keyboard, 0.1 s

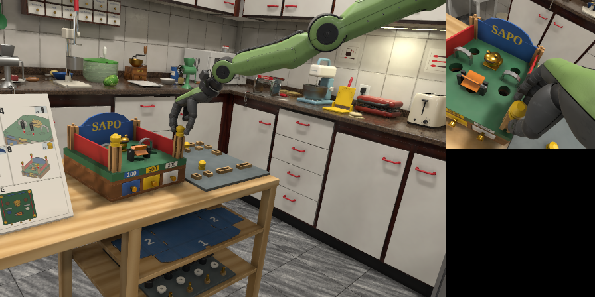R -99 254 1030, -11 97 -21, -78 5 63, 30, tips 15 23 124, 23 69 126, 6 67 125, -10 42 57. Base. Camera 1225, 3 28 96, 99 -12 0

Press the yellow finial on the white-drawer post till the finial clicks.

> z6 thumb 0 1 0 ring 0 0 2
